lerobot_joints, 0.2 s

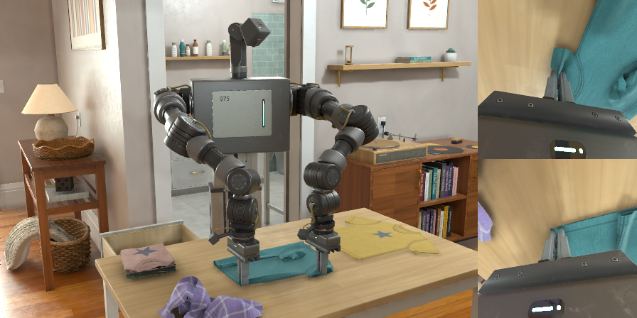R joints 83 -3 -122 54 -60 12 43, 598 -72 814, 0 0 -100, -94 -33 0, 4. L joints 85 13 -122 73 -58 5 82, 573 166 814, 0 0 -100, -94 -33 0, 4. Torso joints 783. Base. Camera 1910 -262 1445, -97 13 -21, 14 99 -1
{"right_j1.pos": 83.0, "right_j2.pos": -2.7, "right_j3.pos": -122.0, "right_j4.pos": 54.2, "right_j5.pos": -59.7, "right_j6.pos": 11.7, "right_j7.pos": 42.8, "right_grip.pos": 4, "left_j1.pos": 85.3, "left_j2.pos": 12.6, "left_j3.pos": -121.6, "left_j4.pos": 72.5, "left_j5.pos": -57.6, "left_j6.pos": 5.0, "left_j7.pos": 82.0, "left_grip.pos": 4, "t1.pos": 783.2, "forward.pos": 0.0, "left.pos": 0.0, "turn_left.pos": 0.0}

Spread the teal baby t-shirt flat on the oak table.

{"right_j1.pos": 82.6, "right_j2.pos": -2.9, "right_j3.pos": -122.2, "right_j4.pos": 53.5, "right_j5.pos": -59.5, "right_j6.pos": 12.0, "right_j7.pos": 42.5, "right_grip.pos": 5, "left_j1.pos": 84.8, "left_j2.pos": 12.4, "left_j3.pos": -121.6, "left_j4.pos": 71.8, "left_j5.pos": -57.4, "left_j6.pos": 5.3, "left_j7.pos": 81.7, "left_grip.pos": 6, "t1.pos": 782.7, "forward.pos": 0.1, "left.pos": 0.0, "turn_left.pos": 0.0}
